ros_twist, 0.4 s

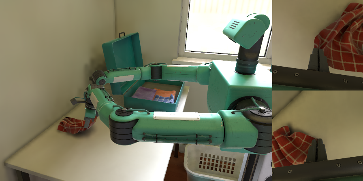R 800 -252 853, 37 -9 -93, -57 -80 -15, 2. L 748 -48 850, 32 -4 -95, 28 -95 13, 2. Base. Camera 356 821 1443, 14 -91 -40, -99 -15 1

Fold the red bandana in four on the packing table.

right_twist: {linear: {x: -0.065, y: 0.011, z: 0.030}, angular: {x: 0.27, y: 0.14, z: -0.54}}
right_gripper: {position: 0.004}
left_twist: {linear: {x: -0.020, y: 0.029, z: 0.031}, angular: {x: -0.17, y: 0.18, z: 0.51}}
left_gripper: {position: 0.004}
cmd_vel: {linear: {x: 0.000, y: 0.000}, angular: {z: 0.000}}
